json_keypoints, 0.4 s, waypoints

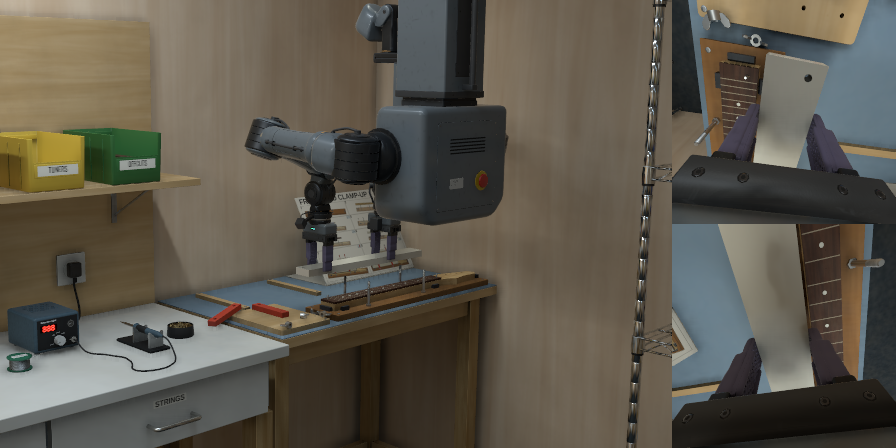R 447 -305 1027, 1 1 -100, -100 2 -1, 54. L 454 -44 1028, 0 0 -100, 100 -2 0, 54. Base. Camera -1492 1838 1588, 70 -70 -16, -71 -71 1
{"right": {"points": [446.4, -305.3, 1147.4, 484.2, -305.4, 1027.7, 410.4, -303.7, 1027.2]}, "left": {"points": [454.6, -44.1, 1147.6, 490.9, -45.1, 1027.4, 417.1, -43.3, 1027.7]}, "base": [0.0, 0.0, 0.000]}

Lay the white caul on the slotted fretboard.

{"right": {"points": [441.7, -332.4, 1147.5, 473.5, -332.8, 1027.5, 409.7, -332.1, 1027.6]}, "left": {"points": [442.4, -71.0, 1147.7, 474.4, -72.4, 1027.8, 410.6, -71.1, 1027.7]}, "base": [0.1, -0.1, 0.000]}
